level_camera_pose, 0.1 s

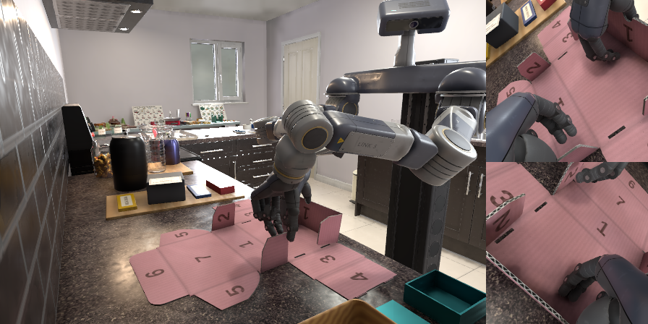R 145 326 765, 20 97 15, -75 25 -61, 41, tips 15 19 125, 23 74 125, 7 75 125, -10 40 66, -21 39 60. L 75 274 576, 8 99 -12, 49 -15 -86, 31, tips 15 -24 124, 24 -70 125, 6 -70 126, -10 -40 66, -22 -39 60. Base. Camera 350, 0 22 98, 100 2 0
R536581441520597515425525439041t500500500i500500500m500500500r500500500l500500500 L519569394508599488549485414031t500500500i500500500m500500500r500500500l500500500 B500500500

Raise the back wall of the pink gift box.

R537583442521596517425528440041t500501500i501504500r500501500l500499500 L517574393507599487548485414031i500499500m500500501r499500500
